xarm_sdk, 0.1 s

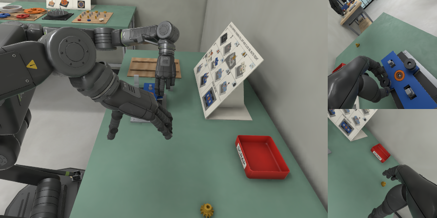R 420 -348 224, 0 0 -100, 100 0 0, 96, tips 15 -12 123, 21 106 124, 4 106 125, -13 107 122, -28 104 102. L 557 3 88, 0 1 -100, 30 95 1, 21, tips 15 -27 125, 24 -63 126, 6 -63 126, -10 -41 66, -21 -39 59. Base. Camera 378 -688 557, 22 76 -62, 97 -24 4
right.set_servo_cartesian([419.9, -347.8, 224.5, 179.9, -0.1, 90.0])
right.set_gripper_position(850)
right.move_thumb(14.9, -12.0, 123.1)
right.move_index(21.1, 105.6, 124.2)
right.move_middle(3.9, 106.3, 125.3)
right.move_ring(-12.5, 106.7, 121.6)
right.move_little(-28.1, 104.4, 102.2)
left.set_servo_cartesian([556.9, 3.1, 88.3, 179.7, -0.2, 162.3])
left.set_gripper_position(183)
left.move_thumb(14.9, -27.4, 124.5)
left.move_index(24.3, -63.5, 126.0)
left.move_middle(6.1, -62.6, 125.6)
left.move_ring(-9.9, -40.5, 65.6)
left.move_little(-21.4, -39.0, 58.9)
base.move(0.0, 0.0, 0.0)

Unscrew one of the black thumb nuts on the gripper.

right.set_servo_cartesian([419.9, -347.6, 224.6, 180.0, -0.1, 90.0])
left.set_servo_cartesian([556.5, 3.8, 88.1, 179.7, -0.3, 163.8])
left.set_gripper_position(40)
left.move_thumb(17.9, -53.4, 115.5)
left.move_index(21.9, -47.3, 120.9)
left.move_middle(6.1, -51.7, 120.2)
left.move_ring(-9.9, -40.5, 63.2)
left.move_little(-20.3, -38.8, 56.3)
base.move(0.1, 0.1, 0.0)
